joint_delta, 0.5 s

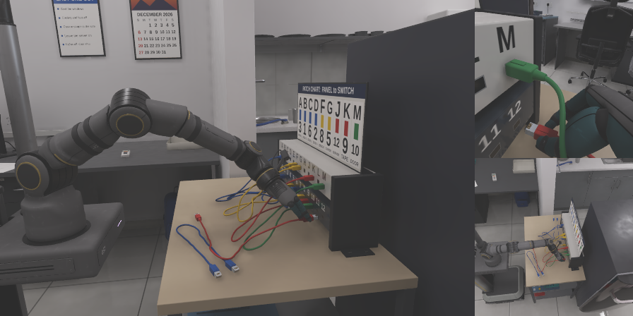R joints 20 54 38 77 85 -59 -21, 677 -67 67, 63 1 -78, 1 -100 -1, 4, tips 13 28 104, 13 51 105, 6 38 53. Torso joints 484. Base. Camera 433 -774 394, 10 97 -23, 99 -11 -3

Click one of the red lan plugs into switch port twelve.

R496504499494501496495496t500505499i500493498m500500500 B500500500
